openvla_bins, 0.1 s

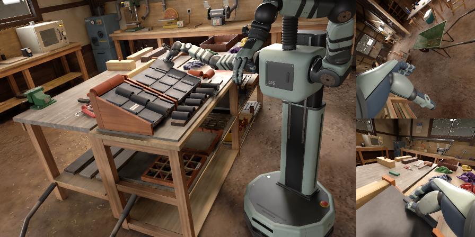R -88 -422 1978, -55 62 56, 23 -53 82, 6, tips 13 25 104, 18 44 106, 3 44 105, -11 41 102. L 222 -143 909, 14 89 44, 77 -38 52, 81, tips 13 10 103, 18 -89 104, 3 -89 105, -11 -90 102. Base. Camera 1516, -14 -89 -44

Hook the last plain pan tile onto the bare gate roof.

127 130 128 126 129 126 0 128 128 128 128 128 128 128 128 128 128 128 128 128 128 128 128 128 128 255 128 128 128 128 128 128 128 128 128 128 128 128 128 128 128
